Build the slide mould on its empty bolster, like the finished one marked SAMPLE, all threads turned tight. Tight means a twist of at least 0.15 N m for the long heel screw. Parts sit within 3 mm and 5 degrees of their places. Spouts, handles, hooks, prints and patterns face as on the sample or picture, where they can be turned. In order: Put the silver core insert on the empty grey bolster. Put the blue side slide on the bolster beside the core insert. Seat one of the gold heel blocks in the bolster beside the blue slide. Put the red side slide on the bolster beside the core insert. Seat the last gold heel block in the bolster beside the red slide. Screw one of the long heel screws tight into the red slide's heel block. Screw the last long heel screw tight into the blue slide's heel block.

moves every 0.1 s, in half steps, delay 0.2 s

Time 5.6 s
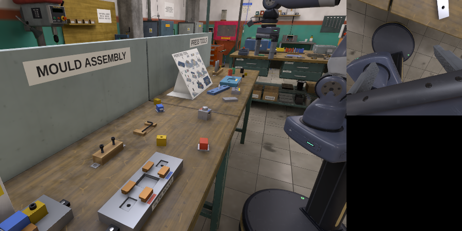C524 R608535503500600501483499599110e671466447

hold
B502502497
B506508491
B513516482
B520524472
B526530464
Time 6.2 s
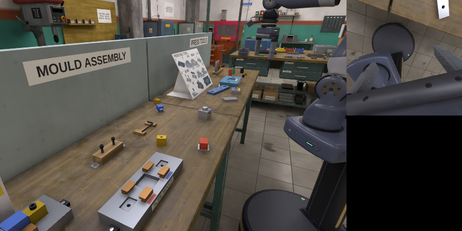C524 R608535502500600500485500599110e671466446

B531536456
B535540451
B540545445
B543548441
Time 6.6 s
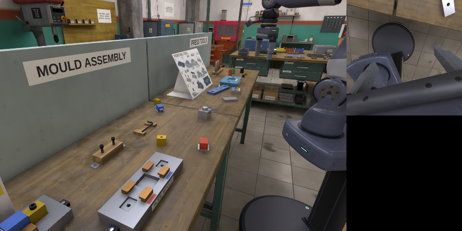C524 R604535495500600500497500600110e661466433

B545551437
B545550438
B545550438
B544549439
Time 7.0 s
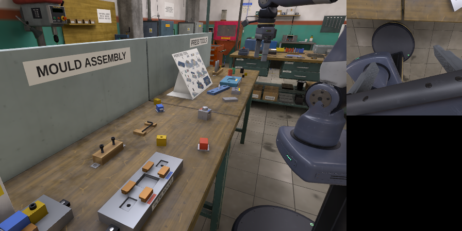C524 R596535484500600501515499599110e642466414

B542548441
B538544447
B534539452
B529533459
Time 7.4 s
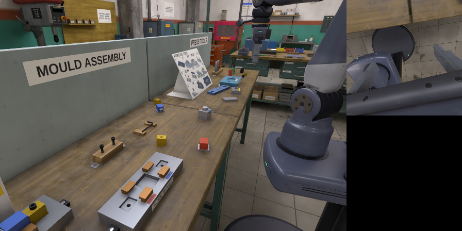C524 R587535475500600501532499595110e619466397

B524527467
B517520476
B511513484
hold
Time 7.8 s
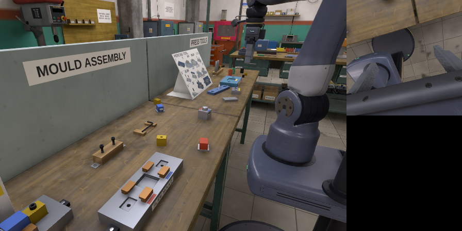C524 R580535470500600501543499590110e602466389

hold
hold
hold
hold
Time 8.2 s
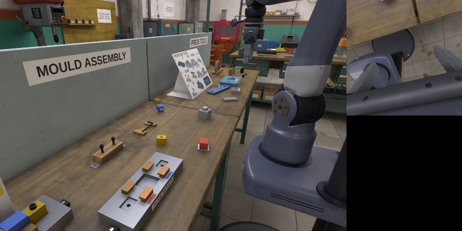C524 R579535470500600501544499590110e598466387

R493508502500500500460
R485520505500502500460
R469540509500504500460
R454558514500504500466
R438576519500506500500
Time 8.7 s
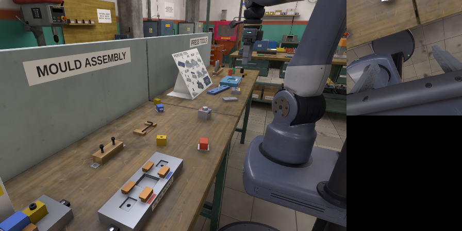C524 R577537470500600501545499589100e598466389

R430586522500508500500
R427592522500508500500
R426594521500508500500
R426594521500508503500
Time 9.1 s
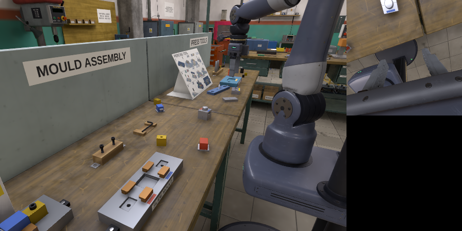C524 R565553474501600500549499587066e594466400

R427590522500506503500
R435584519501506501500
R448572514501506501500
R466560509
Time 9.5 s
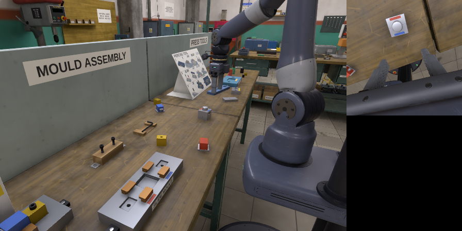C524 R549573478500600500554500584066e584469417

R480548506
R492536503
R497526500
R500514500
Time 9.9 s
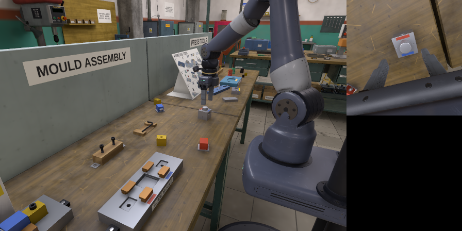C524 R541587481500600500556500583066e576473427

hold
R500500500500502500500
hold
R500500500500500500500
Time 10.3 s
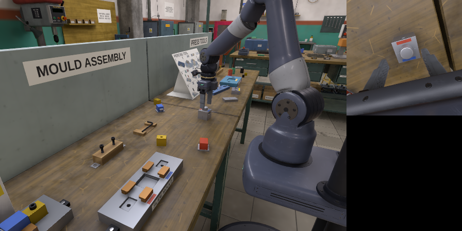C524 R540591481500600500556500583066e574474429

R501500501
R502506507
R500516514
R500536511
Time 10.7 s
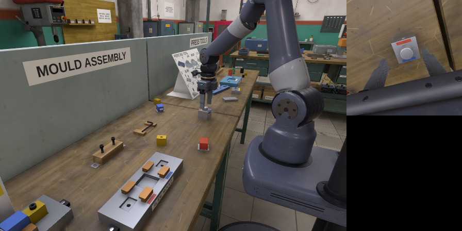C524 R540591481500600500556500583066e574474429

R500552503
R500548500
R500534500500502500460
R501518499500502500460
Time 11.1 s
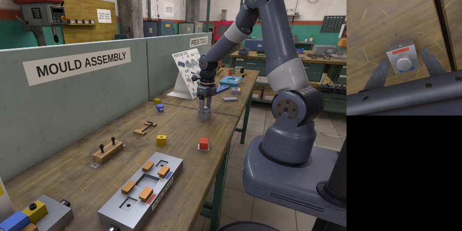C524 R540600483500600500556500583066e571477434

R501506499500500500460
R500500500500500500460
R500500500500500500460
R500500500500500500490
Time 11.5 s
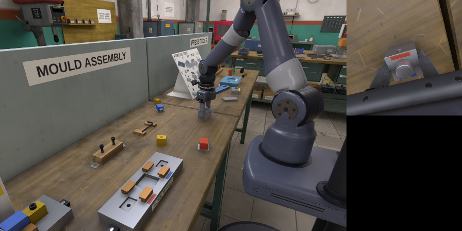C524 R540603483500600500557500582050e569479437

R500498500500500500490
R500488500500500500490
R500474500
R501464501
R503464500
R501472499
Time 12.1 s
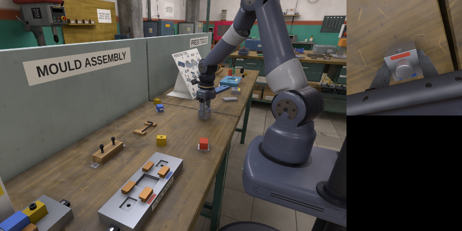C524 R540601483501600500557500582050e570479436

hold
hold
hold
hold
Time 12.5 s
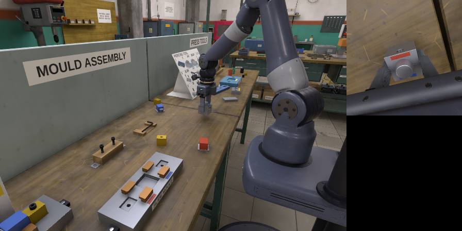C524 R540597483500600500557500582050e572477433

hold
R503494500
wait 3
R501480496
R498464490501496501500
R491446472501488501500
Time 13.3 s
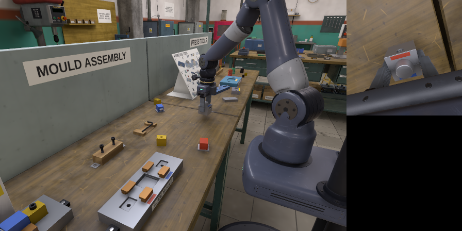C524 R540597483500600500557500582050e572477433

R479438450500480500500
R465446418500468500500
R454464397500458500500
R450480384500454500500
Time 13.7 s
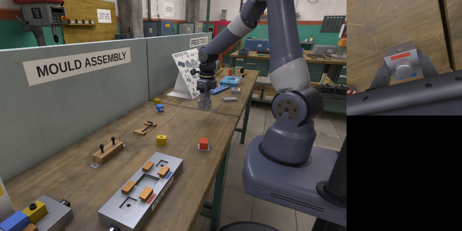C524 R538587477500600500550500587050e575473425

R448490380497452500500
R448494380497452500500
R447494381499452501500
R447496379500450500500
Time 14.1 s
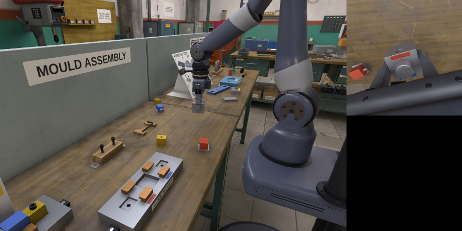C524 R527583454500600500519500598050e576469412

R448496383500452500500
R447496381499452501500
R445496380499450501500
R445496380499450501500
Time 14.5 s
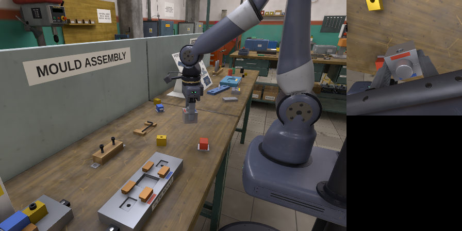C524 R515583428501600501483499599050e574469405

R444494379499450501500
R445494380499452499500
R447496381499452499500
R447496381499452501500
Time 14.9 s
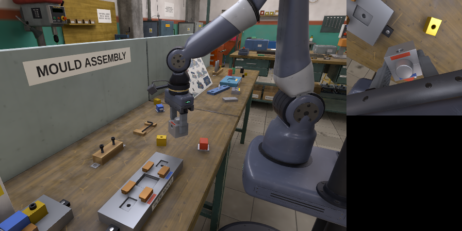C524 R503583402500600501449499586050e568470398

R446496383499452501500
R449496391499456501500
R458500408499462501500
R470510433499472501500
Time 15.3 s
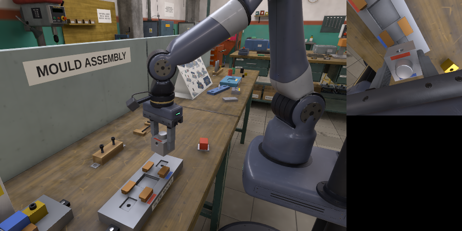C524 R491583376500600501422500562050e558474389

R482520458500482500500
R492522482
R498514496
R501504501
